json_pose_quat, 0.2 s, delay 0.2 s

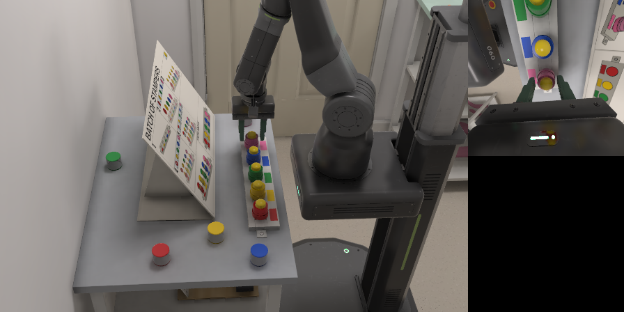R 278 -132 55, 0 0 -100, 100 1 0, 45. Base. Camera 385 1047 1013, -4 -75 -66, -100 5 0
{"arm": {"position": [0.278, -0.132, 0.055], "rotation": [0.001, -0.704, -0.710, -0.001], "gripper": 0.045}, "base": [0.000, 0.000, 0.000]}

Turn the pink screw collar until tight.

{"arm": {"position": [0.277, -0.132, 0.055], "rotation": [0.001, -0.647, -0.762, -0.001], "gripper": 0.028}}
